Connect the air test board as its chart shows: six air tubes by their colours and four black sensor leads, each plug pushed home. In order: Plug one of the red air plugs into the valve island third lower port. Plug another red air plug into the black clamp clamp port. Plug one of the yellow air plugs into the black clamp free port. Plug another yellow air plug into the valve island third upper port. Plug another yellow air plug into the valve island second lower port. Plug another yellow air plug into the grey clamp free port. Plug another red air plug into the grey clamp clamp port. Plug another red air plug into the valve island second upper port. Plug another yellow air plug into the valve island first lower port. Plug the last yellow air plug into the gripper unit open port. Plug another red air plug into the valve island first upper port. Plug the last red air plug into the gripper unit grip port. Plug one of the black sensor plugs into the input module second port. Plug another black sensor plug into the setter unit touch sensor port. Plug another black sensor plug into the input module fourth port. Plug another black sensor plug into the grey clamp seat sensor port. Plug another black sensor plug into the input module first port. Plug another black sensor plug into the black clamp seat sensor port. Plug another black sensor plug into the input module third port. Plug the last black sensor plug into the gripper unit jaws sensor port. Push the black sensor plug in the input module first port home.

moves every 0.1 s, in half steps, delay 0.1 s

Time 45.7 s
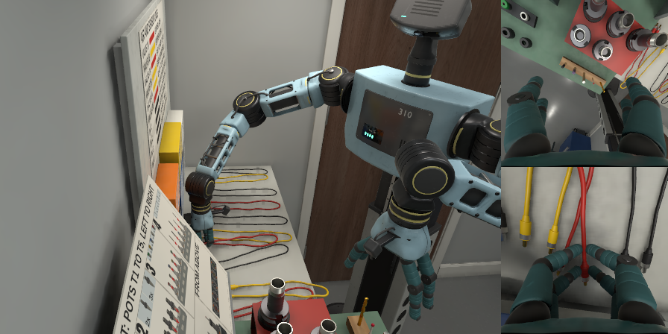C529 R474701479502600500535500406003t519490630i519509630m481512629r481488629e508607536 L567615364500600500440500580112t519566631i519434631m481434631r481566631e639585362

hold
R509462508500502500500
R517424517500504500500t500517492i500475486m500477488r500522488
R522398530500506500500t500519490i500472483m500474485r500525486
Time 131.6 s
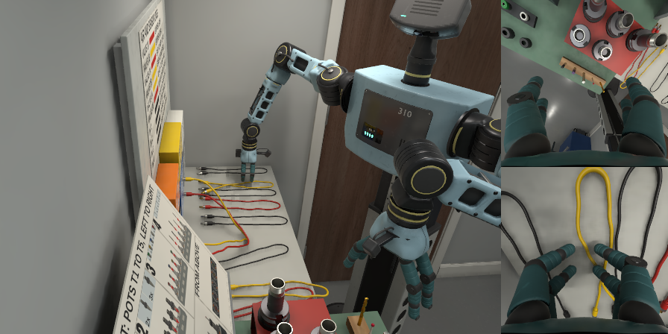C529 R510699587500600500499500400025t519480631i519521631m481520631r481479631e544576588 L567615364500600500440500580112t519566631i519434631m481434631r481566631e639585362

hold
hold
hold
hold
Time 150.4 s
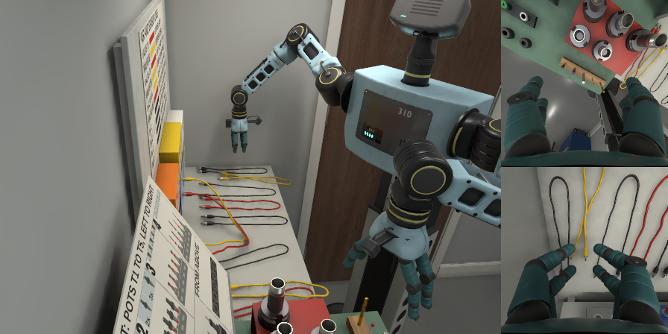C529 R497672593503600500514499401025t519480631i519520631m481521631r481479631e552561588 L566615364500600500440500580112t519566631i519434631m481434631r481566631e639585362

R470594495
R483596495
R487592497
R493566499
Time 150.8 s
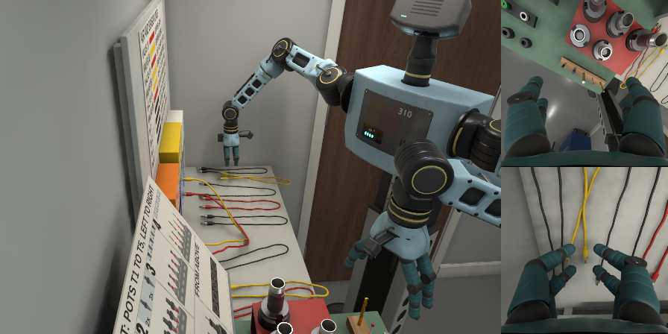C529 R492688591503600499514499401025t519480631i519520631m481521631r481479631e540573586 L567615364500600500440500580112t519566631i519434631m481434631r481566631e639585362

hold
hold
hold
hold
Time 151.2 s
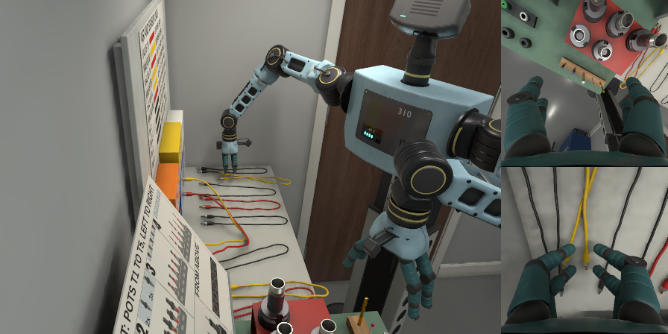C529 R491695591503600500514499401025t519480631i519520631m481521631r481479631e535579584 L567615364500600500440500580112t519566631i519434631m481434631r481566631e639585362

hold
R504522495
R505542494500502500500
R508552494
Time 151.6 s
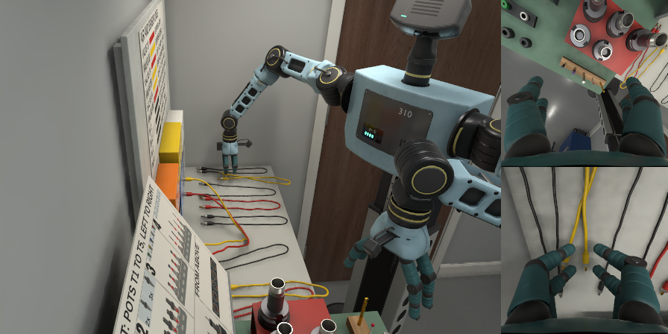C529 R491697591503600500514499401025t519480631i519520631m481521631r481479631e535579583 L567615364500600500440500580112t519566631i519434631m481434631r481566631e639585362

R505548497
R504542498
R503534500
R503522500502500501500
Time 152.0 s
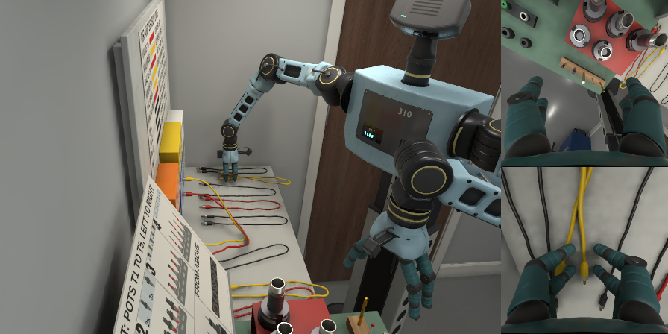C529 R491705591503600500513500401024t519481630i519520631m481521631r481479631e530586580 L567615364500600500440500580112t519566631i519434631m481434631r481566631e639585362

hold
Rt500498501
hold
R504514498497500500500t500498502
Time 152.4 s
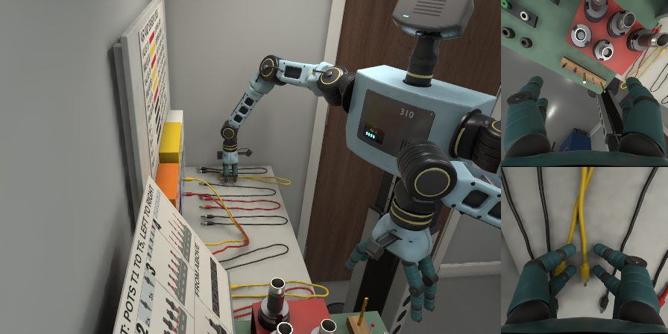C529 R491705591503600502513501401024t519481630i519520631m481520631r481479631e529586579 L567616363500600500440500580112t519566631i519434631m481434631r481566631e639585362

hold
Rt500497502
hold
R504512498
Rt499496502
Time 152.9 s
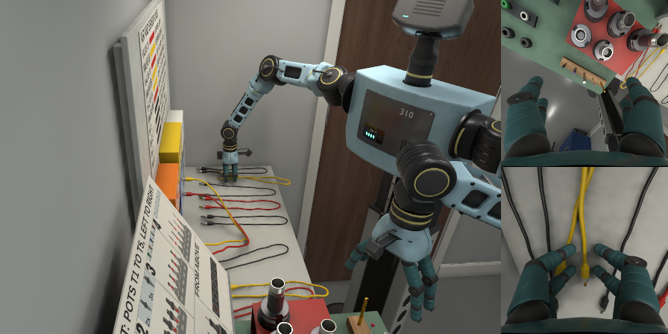C529 R491705591503600502513502401023t519481630i519520631m481520631r481479631e529586579 L567616363500600500440500580112t519566631i519434631m481434631r481566631e639585362

Rm500501501
Rt500507502i500491501m500491501r500505500
Rt500506501i500491500m500491500
R503512497t500501500i500495500m500495500r500505500
Rt500497500i500496500m500495500r500505500
Rm500497500r500505500
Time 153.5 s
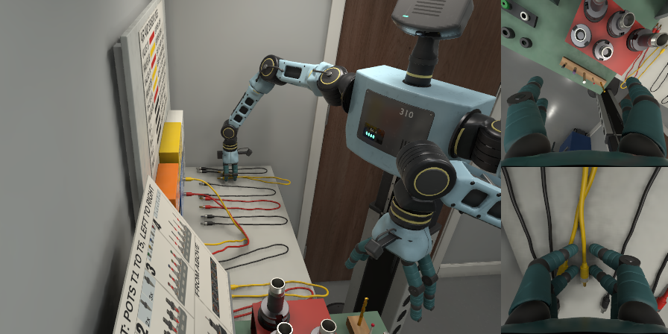C529 R491705591503600502514502401013t518484631i519513631m481514631r481483631e529586579 L567615363500600500440500580112t519566631i519434631m481434631r481566631e639585362

Rt500503500i500496499m500496499r500504499
Rt500508498i500490495m500490495r500510495
Rt500514495i500483491m500483491r500518491
Rt500515494i500481489m500480489r500521489
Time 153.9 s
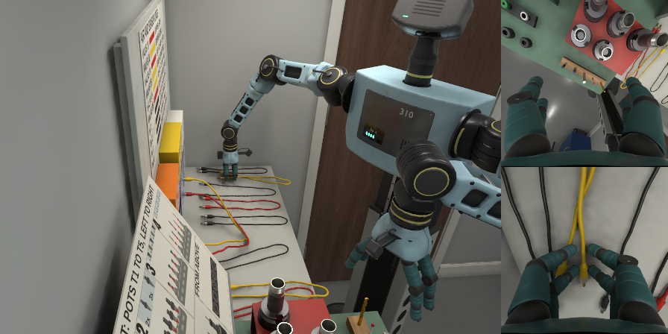C529 R491705591503600502513501401010t518484630i519510630m481511631r481486631e529586579 L567615363500600500440500580112t519566631i519434631m481434631r481566631e639585362

Rt500511496i500484492
Rr500521491
Rm500481491
hold
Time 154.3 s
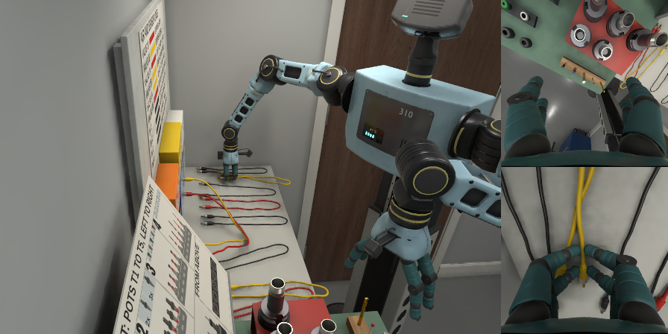C529 R491706591501600501513501401003t518488629i519507629m481510629r481486630e530586579 L567615364500600500440500580112t519566631i519434631m481434631r481566631e639585362

hold
R503506497
R503502497
R503498497
R503492497
R503480497
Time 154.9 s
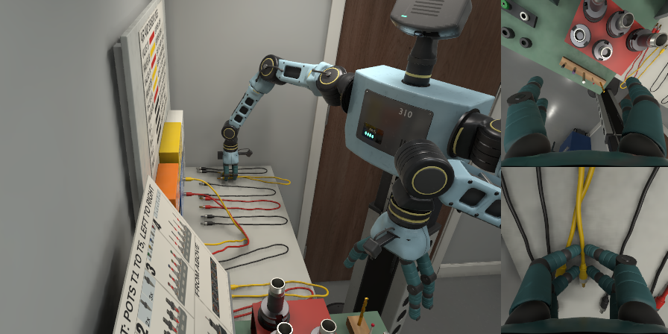C529 R491706591502600501513500401003t518488629i519507629m481510630r481486630e530586580 L567615364500600500440500580112t519566631i519434631m481434631r481566631e639585362

R501466498m500480490r500521490
R503464500t500511495
hold
hold
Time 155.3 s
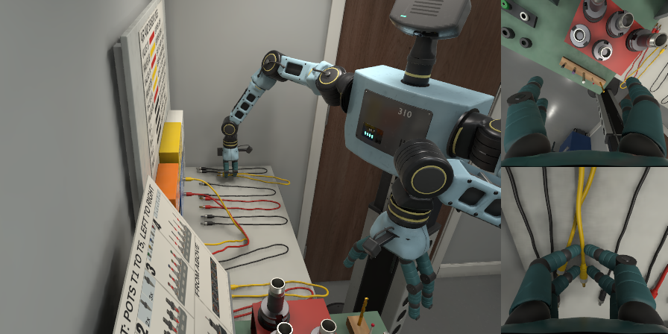C529 R491701591502600500513500401003t518488629i519507629m481510630r481486630e532583581 L567615364500600500440500580112t519566631i519434631m481434631r481566631e639585362

hold
hold
hold
R503498500
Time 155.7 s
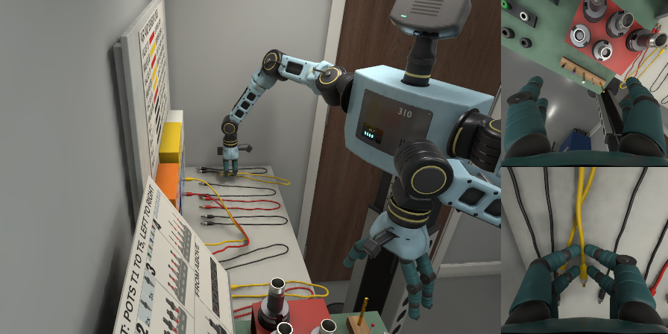C529 R491700591503600500513500401003t518488629i519507629m481510630r481486630e532582582 L566615364500600500440500580112t519566631i519434631m481434631r481566631e639585362

R504476493t500516493i500477487m500474485r500528486
R506430478503500500500t500517492i500476485m500472484r500529484
R506386466506500502500m500472483
R507360461507500504500r500529483
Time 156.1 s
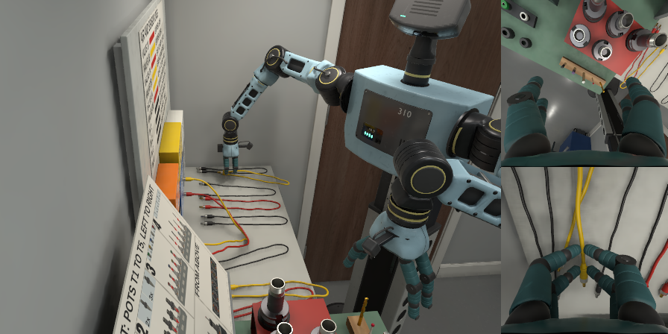C529 R492694589503600501513501401002t518488629i519506629m481510630r481487630e535579583 L566615364500600500440500580112t519566631i519434631m481434631r481566631e639585362

R507352453507500504500i500476485
R502356440506500502500
R496374422506500502500
R488398399504500501500
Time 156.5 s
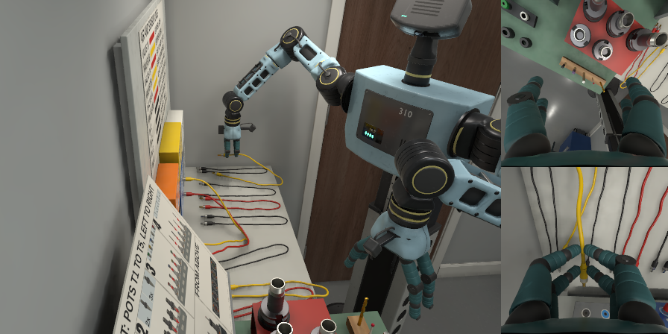C529 R492669580500600506513506401002t518488629i519506629m481510630r481487630e547564587 L567615364500600500440500580112t519566631i519434631m481434631r481566631e639585362

R481426377503500500500
R475452361503500500500
R472472353
R470482349
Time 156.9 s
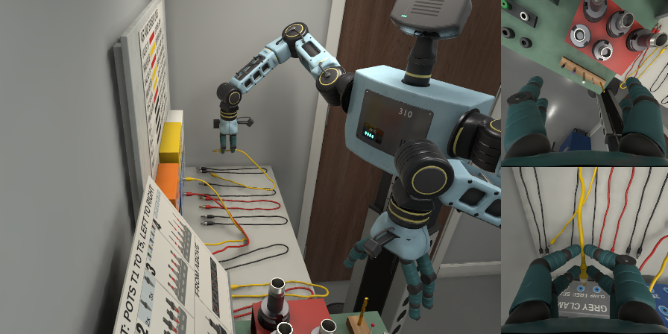C529 R488657556499600509513509401002t518488629i519506629m481510630r481487630e544562585 L567615364500600500440500580112t519566631i519434631m481434631r481566631e639585362

R470484349500502500500
R470484349
R469488350502500501500
R469494353
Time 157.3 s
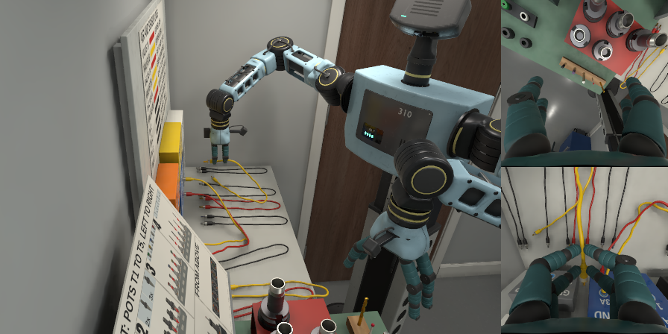C529 R482654530500600510512510401002t518488629i519506629m481509630r481487630e530576580 L567615364500600500440500580112t519566631i519434631m481434631r481566631e639585362

R466512369500500503500t500515493i500478487m500475486r500526486
R465542400t500511495i500484491m500480490r500520490
R464572434t500507497i500489495m500486494r500514494
R468590467t500503499i500496498m500492497r500508497e473552452
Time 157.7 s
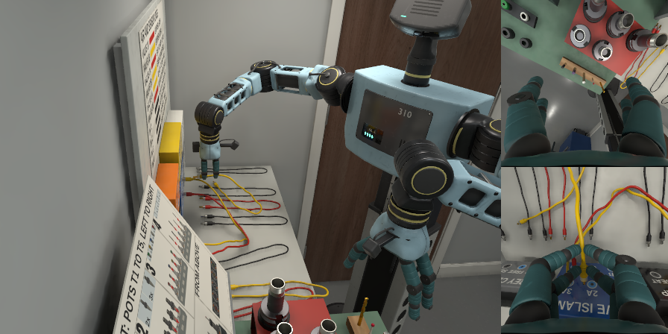C529 R476660511500599510512510401002t518488629i519507629m481510630r481487630e519592568 L567615364500600500440500580112t519566631i519434631m481434631r481566631e639585362

R475594486t500502500i500497499m500494498r500506498
R484586497
R493574502m500493497r500507498
R499560504t500503499m500492497
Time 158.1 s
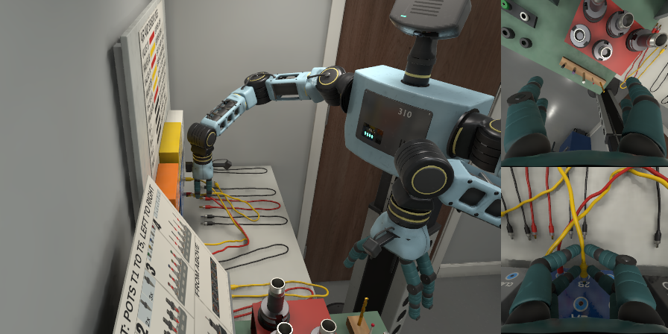C529 R472675508500599510512510401003t518488630i519507629m481511631r481487630e516599562 L567615364500600500440500580112t519566631i519434631m481434631r481566631e639585362

R502544504i500495498
Rr500508497
R503510503
hold
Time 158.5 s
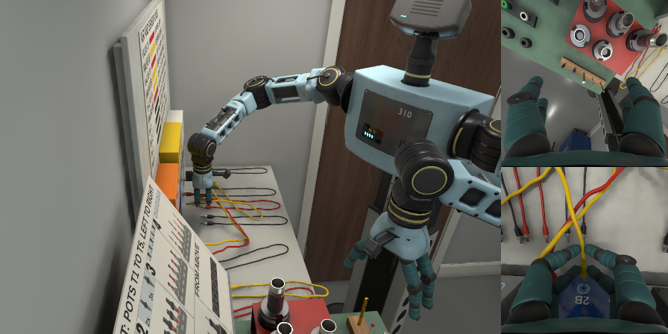C529 R472681509499599510512510401003t518488630i519507629m481511631r481487631e516601561 L567615364500600500440500580112t519566631i519434631m481434631r481566631e639585362

hold
hold
hold
R499496502500496503500
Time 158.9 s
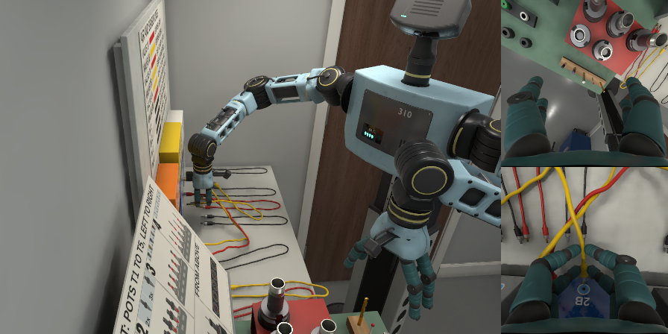C529 R472681509499599510512510401003t518488630i519507629m481511631r481487631e516601561 L567615364500600500440500580112t519566631i519434631m481434631r481566631e639585362

R495494503500494506500
R492496503499492507500
R490498502
R490502499
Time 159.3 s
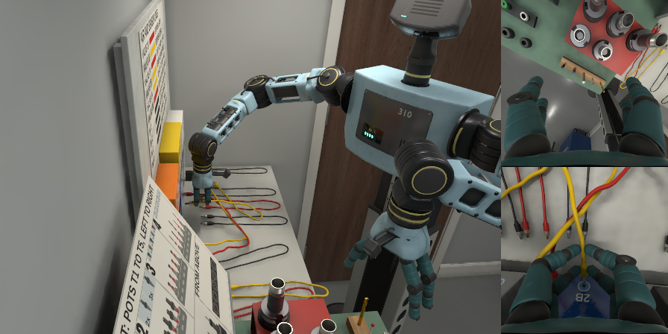C529 R470681509495599510516510402003t518488630i519507629m481511631r481487631e517600562 L567615364500600500440500580112t519566631i519434631m481434631r481566631e639585362

R490502499
R491502498
hold
hold
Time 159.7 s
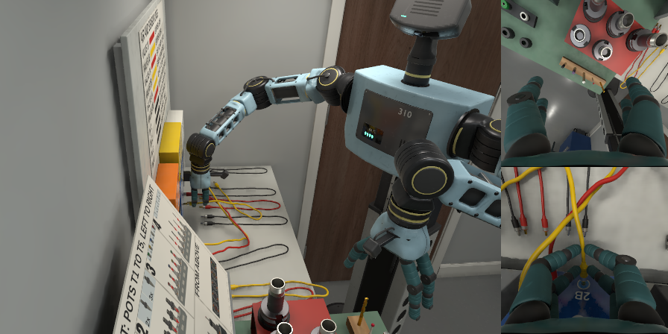C529 R469681509495599510516510402003t518488630i519507629m481511631r481487631e516601561 L567615364500600500440500580112t519566631i519434631m481434631r481566631e639585362

hold
hold
R497500500
R494500500
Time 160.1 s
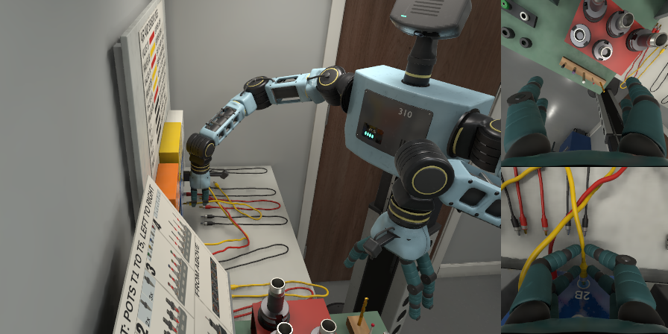C529 R468681509495599510516510402003t518488630i519507629m481511631r481487631e516601561 L567615364500600500440500580112t519566631i519434631m481434631r481566631e639585362

R492500501
R489500498
R486498498
R484500497
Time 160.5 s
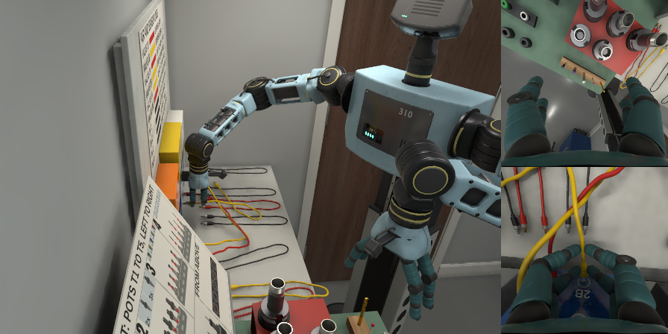C529 R467681509495599510516510402003t518488630i519507629m481511631r481487631e516602560 L567615364500600500440500580112t519566631i519434631m481434631r481566631e639585362

R483500498
R484500500
R486500501
R489500501
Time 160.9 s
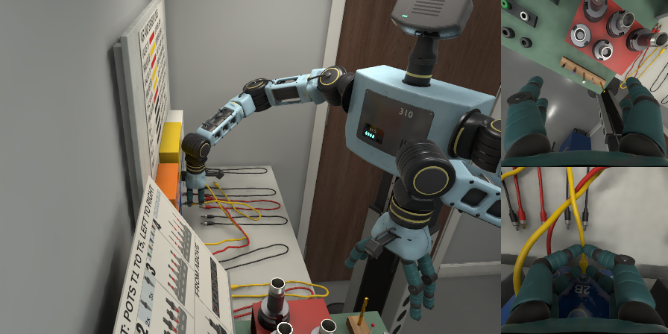C529 R465681509495599510516510402000t518490629i519504628m481510630r481488630e515602558 L567615364500600500440500580112t519566631i519434631m481434631r481566631e639585362

R492502501
R500500503r500507498
hold
hold
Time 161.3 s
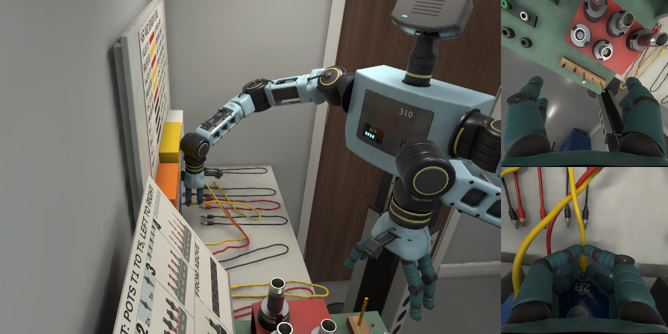C529 R464681509495599510516510402000t518490629i519504628m481509630r481488630e515602558 L567615364500600500440500580112t519566631i519434631m481434631r481566631e639585362

Rt500501500
hold
hold
Rr500507498
Rm500492498
Rt500501500
Rm500492497
Rt500502500
Ri500497499r500507497
R502502501
Rt500502499m500491497r500508497
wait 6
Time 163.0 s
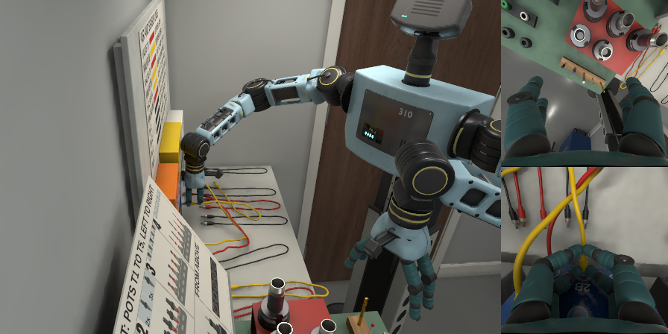C529 R464681509495599510516510402000t518491630i519504629m481509631r481489630e515602558 L567615364500600500440500580112t519566631i519434631m481434631r481566631e639585362

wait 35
R503500503t501500500i500499500m500494497r500506498
Rt500494501i500507502m500502499r500499500
R504500501t500490501i500514502m500510500r500492500
R511500502t500490501i500515502m500511500r500491501
R519498503t500493501m500511501r500490501
Rm500505500r500495500
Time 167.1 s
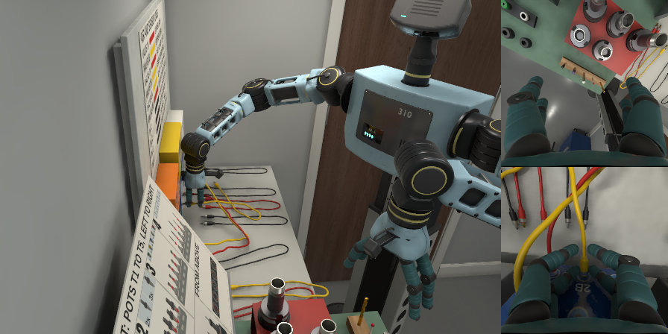C529 R465681509495599510516510402019t519482631i519516631m481517631r481482631e515602559 L567615364500600500440500580112t519566631i519434631m481434631r481566631e639585362

R511496502i500503500r500498500
hold
hold
hold
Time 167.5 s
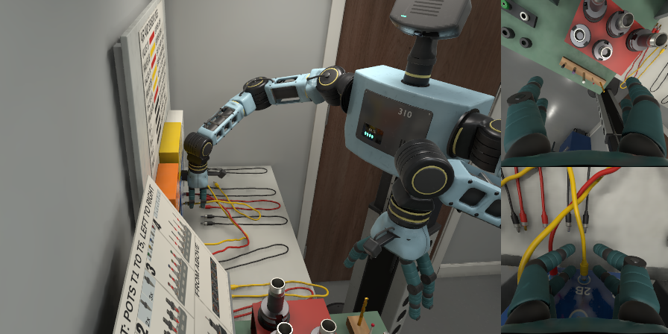C529 R467681509495599510516510402025t519480631i519520631m481521631r481479631e516601560 L567615364500600500440500580112t519566631i519434631m481434631r481566631e639585362

hold
R503502503
R503506503500500506500
R503512503498500511500
R503516503497500516500
R503516503497500516500t500505500i500495500m500495500r500505500
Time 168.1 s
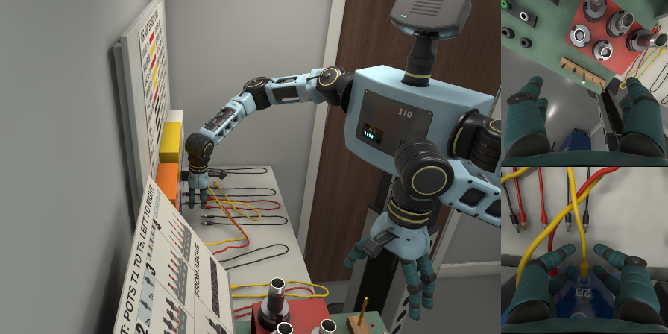C529 R467682509492599510516511402025t519480631i519521631m481521631r481479631e516601561 L567615364500600500440500580112t519566631i519434631m481434631r481566631e639585362

R503512503498500511500
R503506500499500507500t500506500
R503502500t500506500i500495500m500495500r500505500
Rt500506500i500495500m500496500r500505500
